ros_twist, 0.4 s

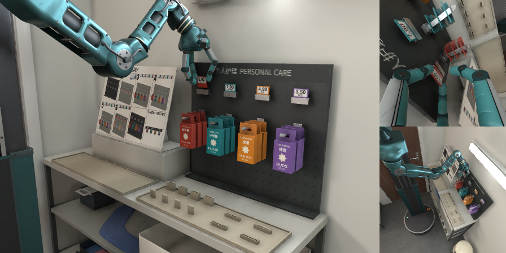R 126 579 361, 1 23 -97, -89 -43 -11, 41, tips 0 -30 153, 22 13 151, -26 15 153. Base. Camera 755 -255 427, -61 76 -21, 78 62 0

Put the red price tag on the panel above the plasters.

twist: {linear: {x: -0.005, y: 0.013, z: -0.018}, angular: {x: 0.00, y: 0.00, z: 0.00}}
gripper: {position: 0.026}
thumb: {thumb_x: 0.000, thumb_y: 0.000, thumb_z: 0.000}
index: {index_x: 0.000, index_y: 0.000, index_z: 0.000}
middle: {middle_x: 0.000, middle_y: 0.000, middle_z: 0.000}
cmd_vel: {linear: {x: 0.000, y: 0.000}, angular: {z: 0.000}}
